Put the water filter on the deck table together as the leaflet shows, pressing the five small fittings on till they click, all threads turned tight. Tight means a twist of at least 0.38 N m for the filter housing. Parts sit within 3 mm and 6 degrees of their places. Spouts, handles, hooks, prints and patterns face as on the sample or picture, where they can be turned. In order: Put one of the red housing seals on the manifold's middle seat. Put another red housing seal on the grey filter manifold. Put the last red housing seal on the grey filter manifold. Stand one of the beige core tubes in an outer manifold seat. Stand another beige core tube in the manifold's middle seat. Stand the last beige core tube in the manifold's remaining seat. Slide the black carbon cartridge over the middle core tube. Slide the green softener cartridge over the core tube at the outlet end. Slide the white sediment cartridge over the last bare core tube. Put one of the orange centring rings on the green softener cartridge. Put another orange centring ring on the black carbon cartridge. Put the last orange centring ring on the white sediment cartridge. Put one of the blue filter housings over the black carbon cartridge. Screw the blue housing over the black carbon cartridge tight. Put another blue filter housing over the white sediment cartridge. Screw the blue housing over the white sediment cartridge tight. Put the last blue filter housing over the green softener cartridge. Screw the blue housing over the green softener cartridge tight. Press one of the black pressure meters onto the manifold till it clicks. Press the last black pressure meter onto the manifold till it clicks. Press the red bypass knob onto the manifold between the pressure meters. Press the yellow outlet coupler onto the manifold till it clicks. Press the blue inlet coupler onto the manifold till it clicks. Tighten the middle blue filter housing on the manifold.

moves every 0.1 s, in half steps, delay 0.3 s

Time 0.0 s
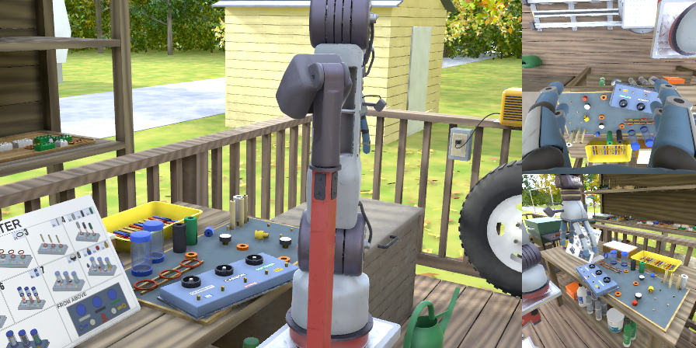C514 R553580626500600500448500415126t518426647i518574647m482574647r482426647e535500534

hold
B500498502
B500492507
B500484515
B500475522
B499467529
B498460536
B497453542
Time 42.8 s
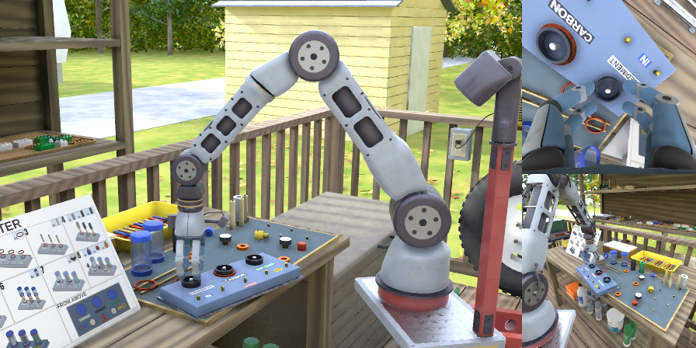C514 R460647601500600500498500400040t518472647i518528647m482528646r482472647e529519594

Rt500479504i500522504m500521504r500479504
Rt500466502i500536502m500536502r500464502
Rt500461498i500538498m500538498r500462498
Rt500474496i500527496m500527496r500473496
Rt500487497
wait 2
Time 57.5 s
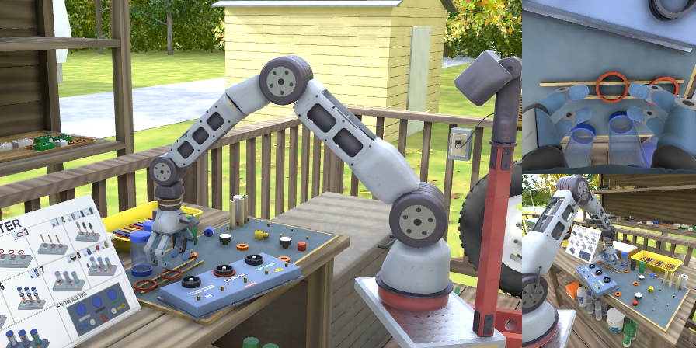C514 R443655630500600500448500415051t518467632i518533633m482534633r482466633e515534610

Rt500470512i500532512m500532512r500468512
Rt500472505i500528505m500528505r500472505
Rt500481500i500517500m500517500r500483500
hold
Rr500497500
hold
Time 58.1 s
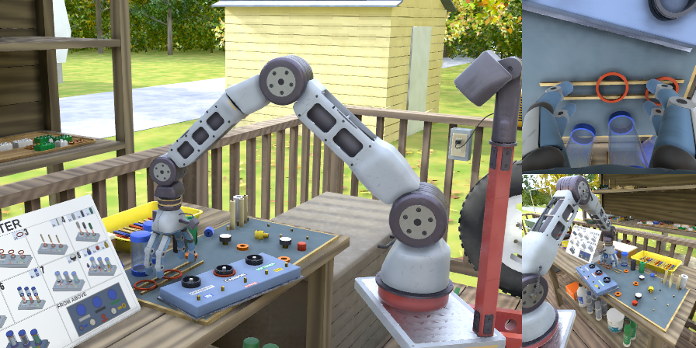C514 R443656630500600500448500415115t518436647i518567647m482567647r482434647e515534610

Rt500505500i500497500m500497500r500503500
R500498500500494500500t500511500i500494500m500494500r500507500
R499496498500488500500t500513500i500491500m500491500r500510500
R499494498500486500500t500510500i500490500m500490500r500510500
R501494498500484500500t500507500i500489500m500489500r500511500
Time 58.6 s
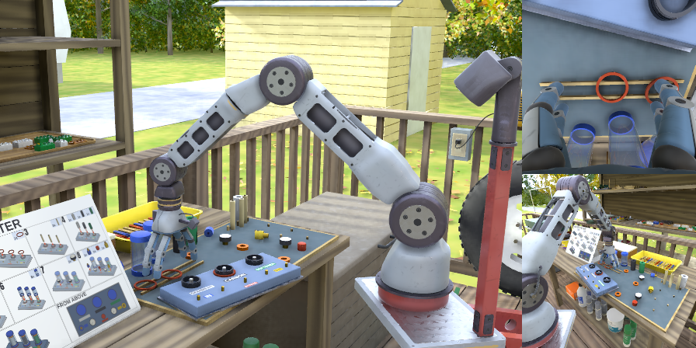C514 R443656630500600500448500415126t518427646i518573646m482573646r482427647e515534610

R501492498500480500500t500504500i500489500m500489500r500511500
R501492496502476501500t500504500i500489500m500489500r500511500
R499490496502472501500t500504500i500489500m500489500r500511500
R499490496500472500500t500506500i500489500m500488500r500511500
R501492498500476500500t500507500i500488500m500488500r500512500
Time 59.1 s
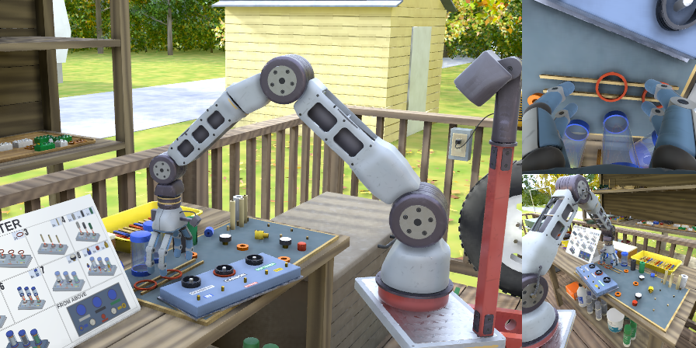C514 R443654630500600500460500408099t518443647i518558647m482558646r482443647e515533609

R501492498500478500500t500508500i500488500m500488500r500512500
R501492498500478500500t500508500i500489500m500489500r500511500
R499494498500480500500t500508500i500495500m500495500r500505500
R499496498500486500500t500508500i500496500m500496500r500504500
R500496500500492500500t500505500
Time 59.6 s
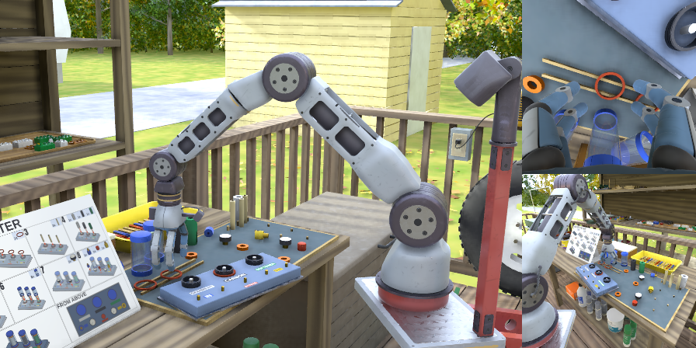C514 R443652629500600500483500401073t518452647i518541646m482541646r482459647e516532608

R500496500500494500500t500505500
R500498500500494500500t500505500
Rt500503499i500495499m500495499r500505499
Rt500501500i500499500m500499500r500501500
R500500500500498500500t500501500r500499500
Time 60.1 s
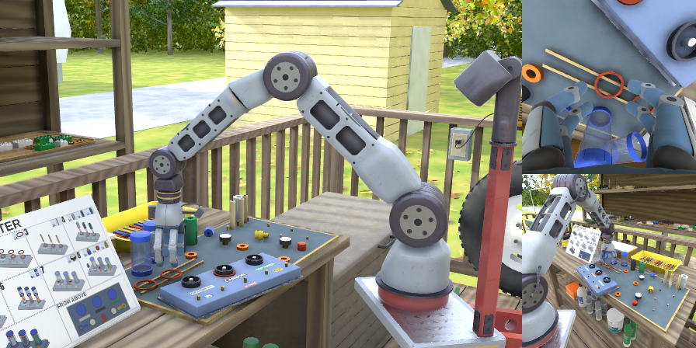C514 R443650628500600500495500400057t518462647i518535647m482534647r482466647e517531608

hold
hold
Rm500501500
hold
hold
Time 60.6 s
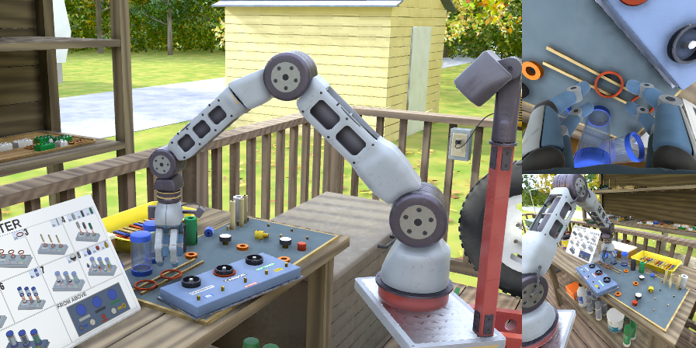C514 R443650628500600500498500400051t518466646i518533647m482533646r482466646e517531608

hold
R500514500
R500528500
R500538500
R500536500
R500530500
R500522500
hold
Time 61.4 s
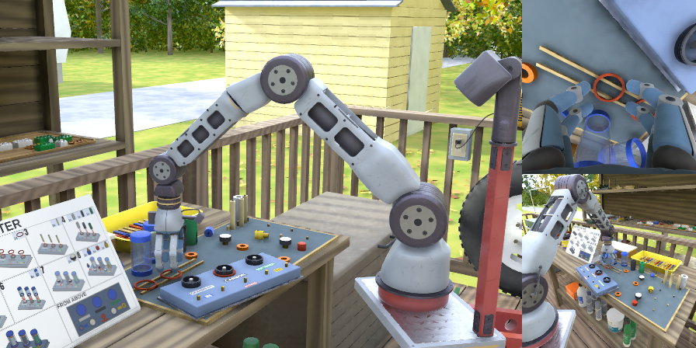C514 R443655628500600500498500400051t518466646i518533647m482533646r482466646e515533609

R500502500
hold
hold
R500500500
R500504500
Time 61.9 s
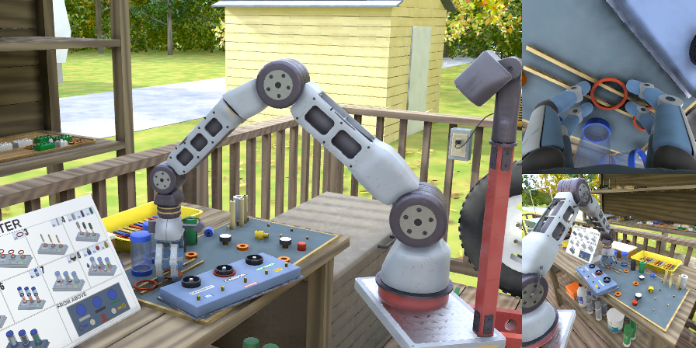C514 R443660628500600500498500400051t518466646i518533647m482533646r482466646e513536609

R500506500
R500506500
R500506500
R500500500
hold
Rm500502501
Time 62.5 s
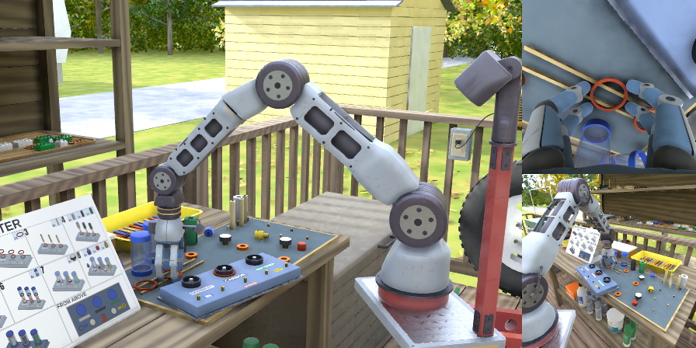C514 R443661628500600500497500400051t518466646i518533647m482533646r482466646e513536609

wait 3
Ri500499500m500499500r500501500
Rt500504500i500496500m500496500r500504500
Rt500505500i500495500m500495500r500505500
Ri500495500m500495500r500505500
Rt500505500i500496500m500496500r500505500
Rt500501500i500498500r500502500
Rt500501500i500498500r500501500
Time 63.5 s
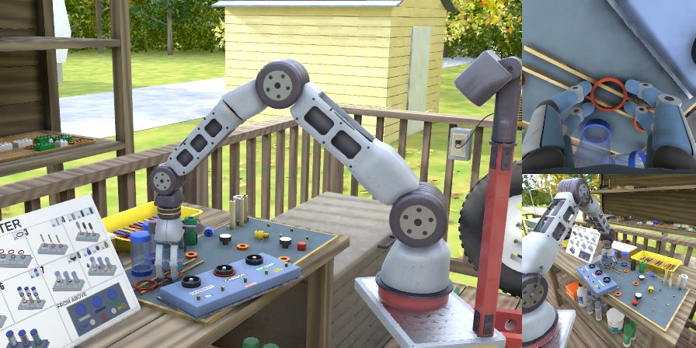C514 R443661628500600500498500400046t518469646i518530647m482530647r482469647e513536609

Rt500501500i500498500m500498500r500501500
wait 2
Rt500502500m500498500r500501500
Ri500499500r500501500
R500494500
R500488500i500499500r500502500
R500484500t500502500i500499500
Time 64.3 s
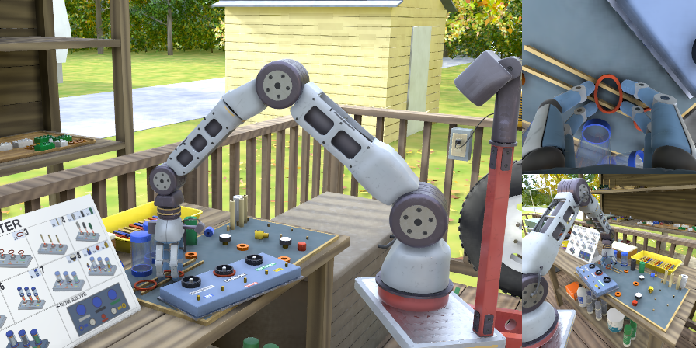C514 R443661628500600500498500400037t518473647i518525646m482525647r482474646e513536609

R500484500m500499500
R500488500i500499500
Rt500501500i500499500m500498500r500501500
hold
Ri500499500
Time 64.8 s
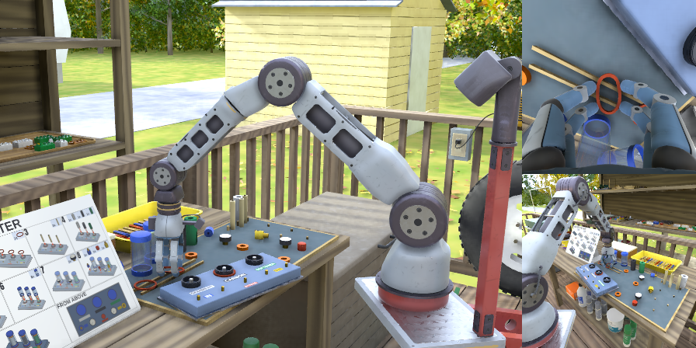C514 R443658628500600500498500400034t518475647i518525646m482524647r482475646e514535609

Rt500501500i500499500r500501500
hold
Ri500499500
R504490493t500501500m500499500r500501500
R509476484i500499500
R517462472i500499500
R524458461t500501500r500501500
R530468450i500499500m500499500
R534484443r500501500
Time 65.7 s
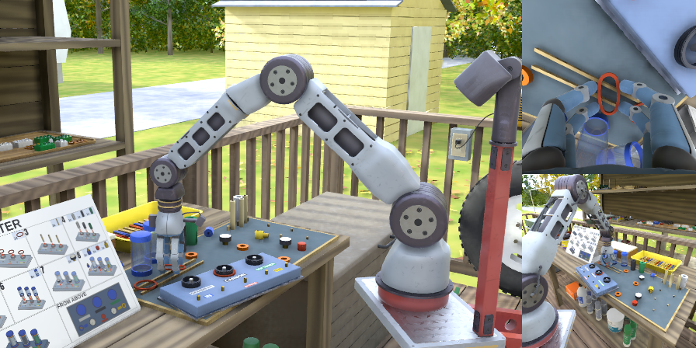C514 R444655627500600500498500400031t518476647i518523646m482522647r482477646e515533608

R538494438498500499500i500499500r500501500
R538498438t500501500i500499500
R535500442m500499500r500501500
R533502445i500499500
R525502458r500501500
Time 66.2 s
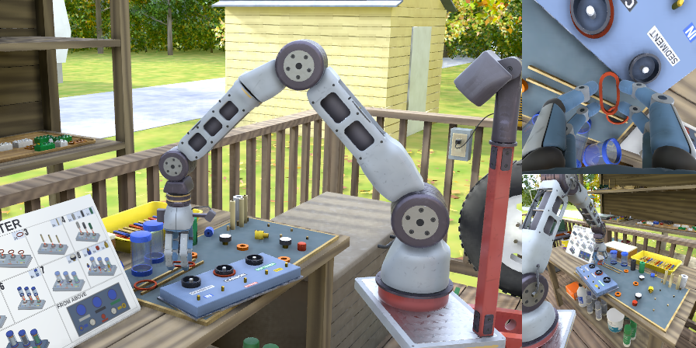C514 R452648614500600500498500400029t518477647i518522646m482521647r482478646e523524600

R517504472t500501500i500499500m500499500
R508506488r500501500
R501504496i500499500
Rm500499500r500501500
R500502500t500501500i500499500
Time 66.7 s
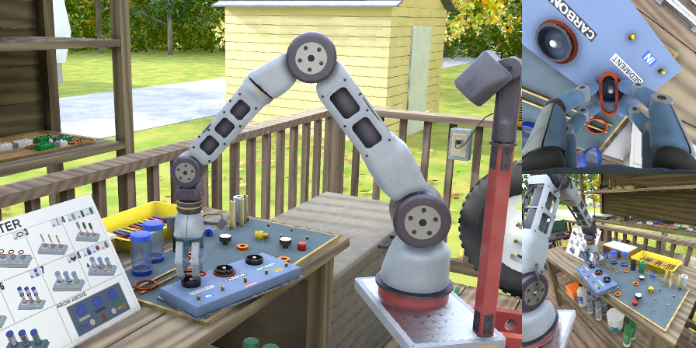C514 R460649601500600500498500400027t518478647i518521646m482520647r482478646e528520594

R500502500r500501500
Ri500499500m500499500
Rr500501500
Ri500499500m500498500
Rt500501500r500501500
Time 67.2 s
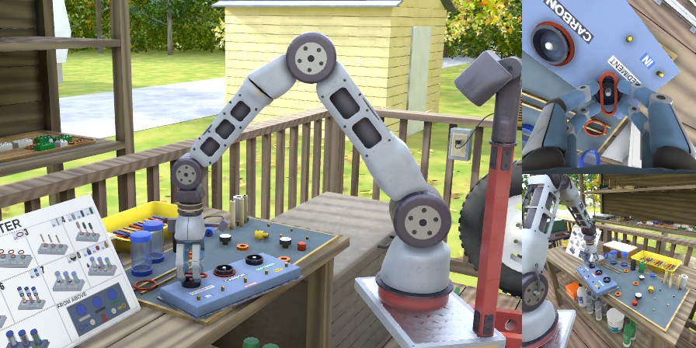C514 R460649601500600500498500400024t518479647i518520646m482519647r482480646e527520594

Ri500499500
Ri500499500r500501500
Rt500499500i500501500m500501500r500500499
R499502502t500496500i500504500m500505500r500496500
Rt500493500i500508500m500509500r500493500
Rt500494500i500508500m500508500r500493501
R500502500i500505500
hold
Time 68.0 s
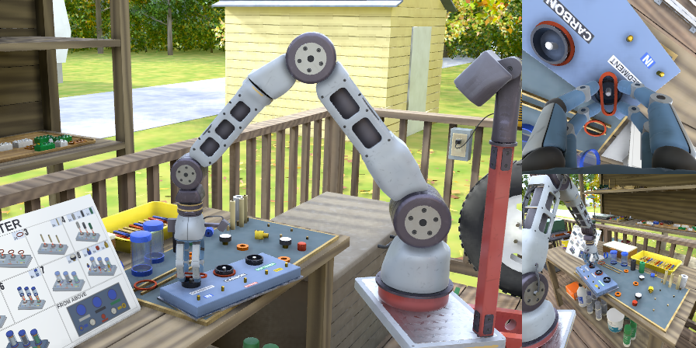C514 R460650601500600500498500400028t518478647i518521646m482521647r482478646e527520594

R500502500r500499500
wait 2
R500504500
R500508500
R500508500
R500506500
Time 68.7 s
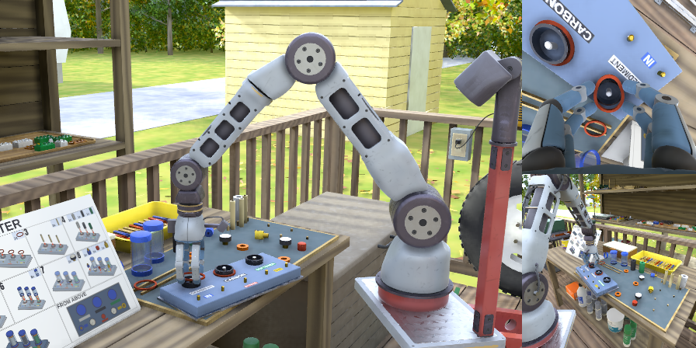C514 R460650601500600500498500400039t518473647i518527647m482527647r482473647e527520594

R500506500
R500506500
R500508500
R500508500
R500506500
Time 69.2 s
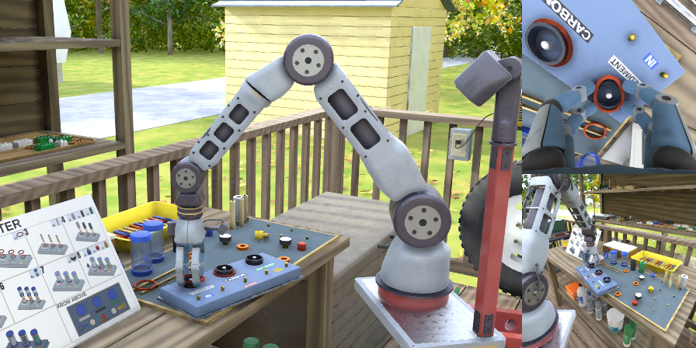C514 R460652601500600500498500400039t518473647i518528647m482527647r482472647e526521594

R500504500
hold
Rt500499500i500501500m500501500r500499500
Rt500497500i500503500m500504500r500497500
Rr500496500
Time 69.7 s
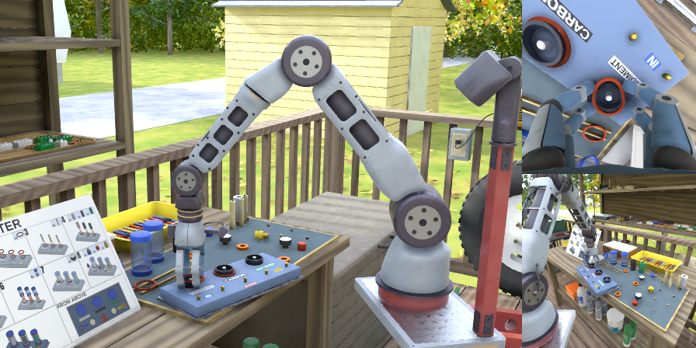C514 R460653601500600500498500400039t518473647i518528647m482527647r482472647e525522595

hold
Rm500503499r500497500
hold
Rt500499500i500501500m500501500r500498500
Rt500497499i500503500m500502500r500496499
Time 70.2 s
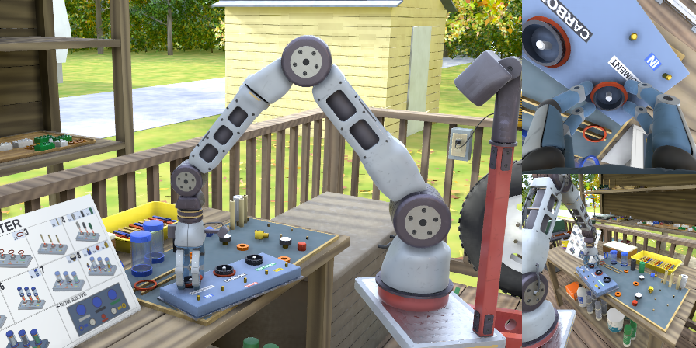C514 R460653601500600500498500400044t518470647i518530647m482530647r482470647e525522595

Rt500497500
Rr500498500
hold
Ri500501500r500501501
Rr500501500
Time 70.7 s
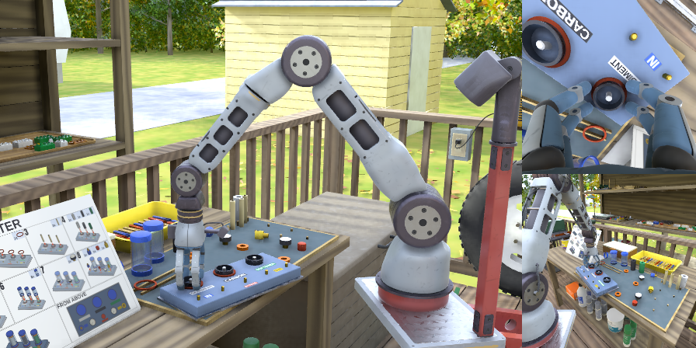C514 R460654601500600500498500400051t518467647i518533647m482534646r482465647e525522595

hold
Rr500501500
R498498499
R493484502500494500500
R486468504500486500500
R465468510500468500500
R447478517500448500500
R433490521500436500500
R428494524502432501500
R428504524502430501500
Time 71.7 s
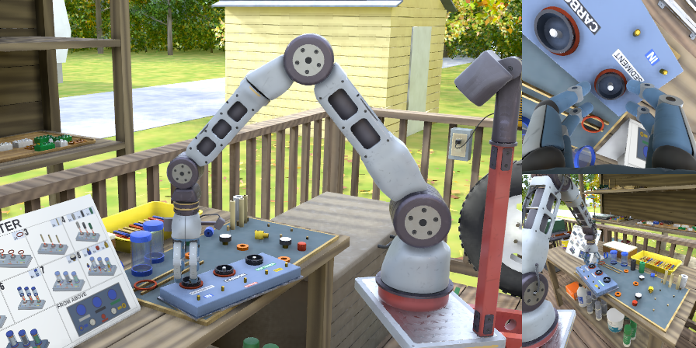C514 R456648602500600500509500400051t518467647i518533647m482534646r482466647e525522595

R430508523500430500500
R438514519500438500500
R449516516499448502500
R465512510499464502500
R479508508501478502500
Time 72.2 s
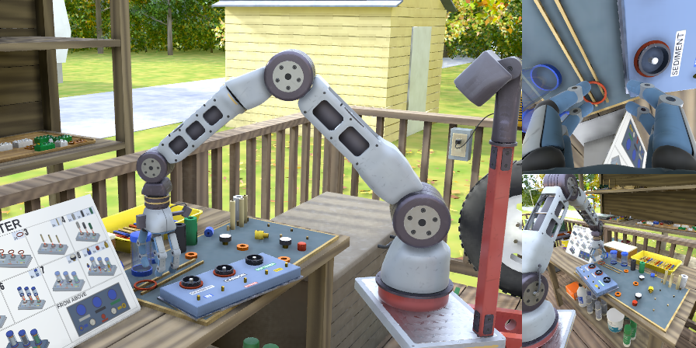C514 R438648608501600500565500424051t518467647i518533647m482534646r482466647e515531598

R489504503502490501500
R496502501500496500500
hold
hold
hold
